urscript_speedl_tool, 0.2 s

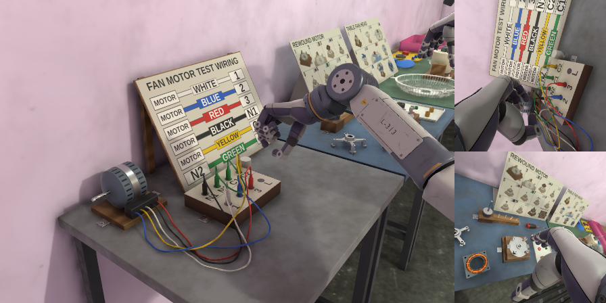R 596 253 1134, 0 100 0, -30 0 95, 96, tips 15 -12 123, 21 106 124, 4 106 125, -13 107 122, -28 104 102. L 81 362 746, -53 83 -18, 46 10 -88, 13, tips 17 -27 106, 17 -67 108, 6 -43 74, -10 -40 66, -22 -39 60. Camera 1326, 0 43 90, 100 0 0

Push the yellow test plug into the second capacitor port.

halt
